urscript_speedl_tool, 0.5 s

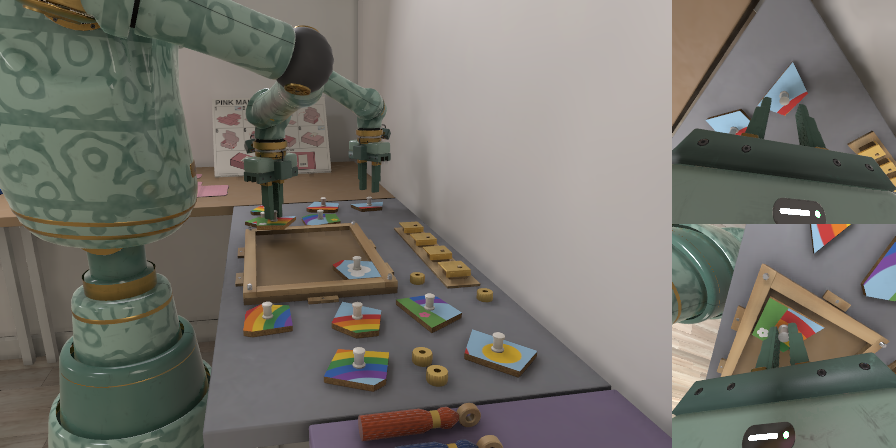R -136 284 1024, 0 100 -1, 63 1 77, 14. L 85 295 1311, 0 100 -1, 66 -1 -75, 36. Base. Camera 357, 0 29 96, 100 1 0

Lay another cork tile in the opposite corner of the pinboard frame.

speedl(in_tool([0.004, 0.003, 0.015, -0.01, 0.00, -0.03]), a=5) # right
rq_move(255) # right
speedl(in_tool([0.002, -0.002, 0.006, 0.00, -0.01, 0.00]), a=5) # left
rq_move(173) # left
set_base([0.000, 0.000, 0.000])
